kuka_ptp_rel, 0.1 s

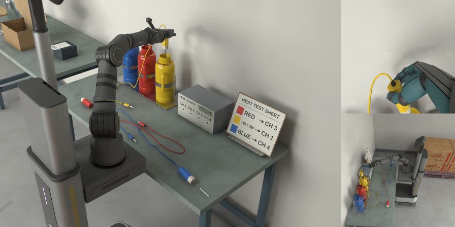R joints -52 34 -34 71 34 8 59, 649 342 385, 45 80 -39, 88 -48 1, 26, tips 13 20 104, 17 57 105, 3 58 105. Torso joints 468. Base. Camera -561 -1078 1083, 56 64 -53, 75 -66 1

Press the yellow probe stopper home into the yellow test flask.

PTP_REL {A1 1.22, A2 0.13, A3 2.04, A4 0.88, A5 -0.09, A6 -1.57, A7 -0.70}
GRIP(10.8)
